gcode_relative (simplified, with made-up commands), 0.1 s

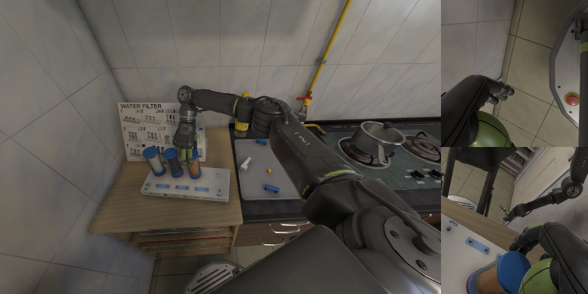R 501 -98 998, 0 -1 -100, -83 56 -1, 59, tips 15 10 125, 23 84 125, 6 84 125, -10 40 66, -22 39 59. L 28 257 487, -76 -24 -61, -39 -59 71, 96, tips 15 12 123, 21 -106 124, 4 -106 125, -13 -107 122, -28 -104 102. Base. Head -25 45. Camera 97 -34 1438, 64 -30 -71, -42 -91 0

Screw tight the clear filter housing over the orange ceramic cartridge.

T1 G91 G1 X0.1 Y0.4 Z0.0 A0.0 B0.1 C-0.5 S55.6
T1 M100 (thumb) 0.0 1.9 0.0
T1 M100 (index) 0.0 -2.8 0.0
T1 M100 (middle) 0.0 -2.8 0.5
